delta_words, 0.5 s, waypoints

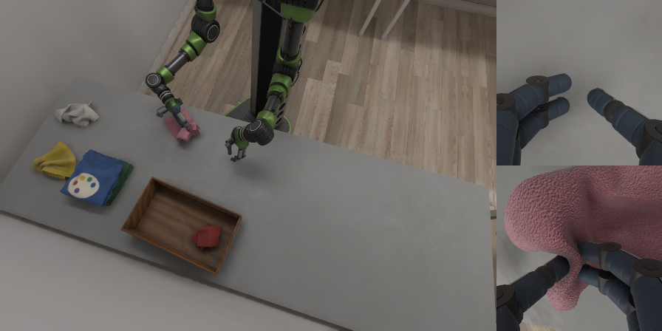R -292 994 557, 41 75 -52, -47 66 58, 3, tips 0 -14 145, 12 6 145, -12 5 145. L -65 963 399, -33 91 -27, -63 0 78, 14, tips 0 16 145, 12 -15 147, -12 -15 147. Base. Camera 1835, 1 94 34, 100 -1 0

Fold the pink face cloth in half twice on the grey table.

R left 9 down 2 away 13 tipnear 5 tipright 4 close 3t500525486i500482491m500483491 L right 0 tipaway 0t500500500i500500500m500500500
